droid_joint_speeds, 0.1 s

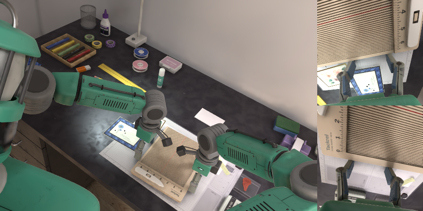R joints 116 50 40 108 -82 -58 -29, 471 -366 16, 0 -1 -100, 98 -21 0, 76. L joints 91 -22 68 45 -74 -76 -37, 516 -159 19, 0 3 -100, -98 21 1, 76. Torso joints 233. Camera -110 -302 862, 70 14 -70, 32 -94 14

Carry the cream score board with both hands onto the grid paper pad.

[-0.04, 0.00, -0.01, -0.03, -0.01, 0.03, -0.02, 0.34, -0.24, 0.02, 0.38, -0.07, -0.48, -0.18, -0.01, 0.34, 0.000]
